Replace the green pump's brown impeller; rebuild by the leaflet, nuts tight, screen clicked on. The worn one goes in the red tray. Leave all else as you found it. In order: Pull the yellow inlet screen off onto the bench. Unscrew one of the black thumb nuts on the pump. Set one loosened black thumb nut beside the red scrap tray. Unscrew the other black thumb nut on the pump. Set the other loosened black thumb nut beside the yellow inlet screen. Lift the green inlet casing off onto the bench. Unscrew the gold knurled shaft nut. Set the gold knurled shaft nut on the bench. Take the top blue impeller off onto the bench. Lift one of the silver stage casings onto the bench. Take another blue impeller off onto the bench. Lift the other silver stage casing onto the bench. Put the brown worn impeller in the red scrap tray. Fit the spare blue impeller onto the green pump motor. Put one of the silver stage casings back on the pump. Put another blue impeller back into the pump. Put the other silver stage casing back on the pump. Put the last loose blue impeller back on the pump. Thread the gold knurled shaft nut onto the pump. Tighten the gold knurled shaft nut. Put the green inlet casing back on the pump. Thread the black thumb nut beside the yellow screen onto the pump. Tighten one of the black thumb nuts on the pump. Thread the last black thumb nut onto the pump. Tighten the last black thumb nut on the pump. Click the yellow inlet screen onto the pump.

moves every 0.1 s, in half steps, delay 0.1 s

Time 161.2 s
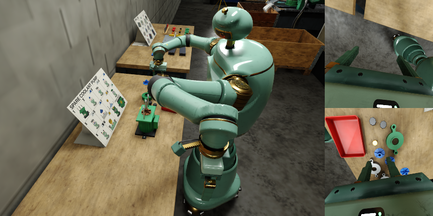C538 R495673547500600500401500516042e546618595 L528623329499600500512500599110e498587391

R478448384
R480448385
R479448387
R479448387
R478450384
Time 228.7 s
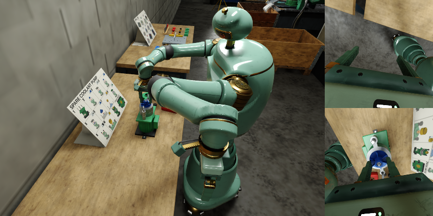C538 R479660466500600500401500517042e507614532 L527623329499600500512500599110e498587391

hold
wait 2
R502484501
R502470501
R501458503
R504454510
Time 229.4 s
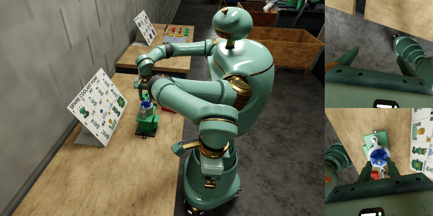C538 R479657466499600500401499517042e507611532 L527623328499600500512500599110e498587391

R509466534501496498500
R515486563501492498500
R522502592500484500500
R528514612500474500500e526518611
R529536617501468498500
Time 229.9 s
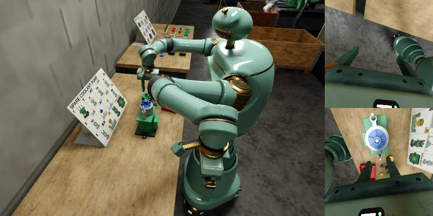C538 R482650482499600500400499508042e508607545 L527623328499600501512500599110e498587391

R526560611501466498500
R526578602501464498500
R524588597501462498500
R523590594500460500500
R525590593502462501500
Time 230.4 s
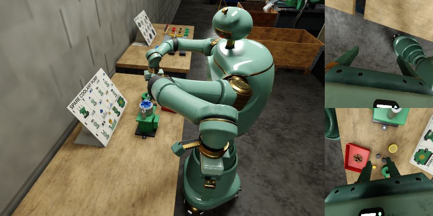C538 R489670510500600499404500474042e521617573 L527623328499600501512500599110e498587391

R525588593502464501500
R524586593500468500500
R520582585500474500500
R518572571502480501500
R511554546502488501500
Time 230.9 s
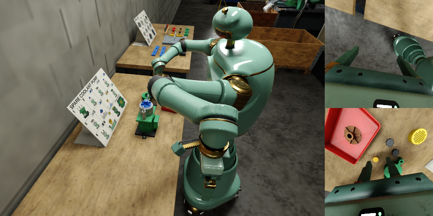C538 R495693534500600499416500446042e539625589 L528623329499600500512500599110e498587391

R506538522500494500500
R501520507500496500500
hold
hold
hold
hold
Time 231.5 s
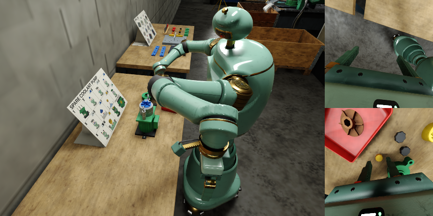C538 R496700539500600500419500442042e544628591 L528623329499600500512500599110e498587391

hold
hold
R501498498
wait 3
R500508500
R500518500
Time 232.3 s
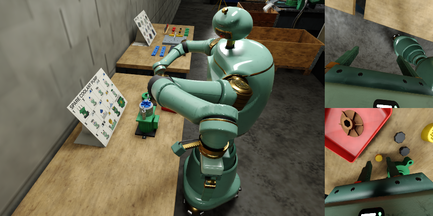C538 R496700539500600500419500442042e543627591 L528623329499600500512500599110e498587391

R501530498
R501536498
R502532501
R501522503
R502512501
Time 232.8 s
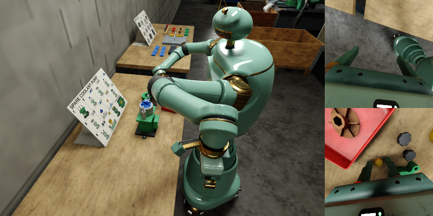C538 R496708539500600500419500442042e543631590 L527623329499600500512500599110e498587391

hold
hold
R500498500
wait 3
R500498500502500501460
R500498500500500500460
R500498500500500500470
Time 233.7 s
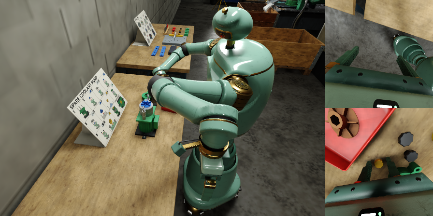C538 R496709539500600500419500442030e543632589 L528623329499600500512500599110e498587391

hold
hold
hold
hold
R502488501
R502472501
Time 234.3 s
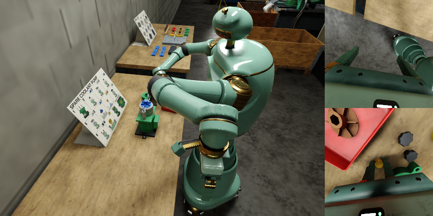C538 R496709539500600500419500442024e543632589 L528623329499600500512500599110e498587391

R501452498500496500500
R500438496501486498500
R496430479501458498500
R491430459500430500500
R487436449500414500500
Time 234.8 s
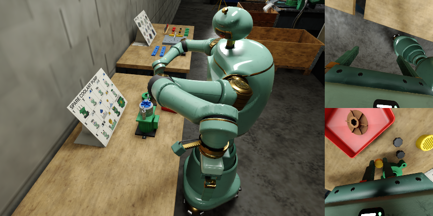C538 R495694536500600500434500425024e542625591 L528623329499600500512500599110e498587391

R489444445501408498500
R488450447501406498500
R489452450500406500500
R490454452500406500500
R489456454500406500500
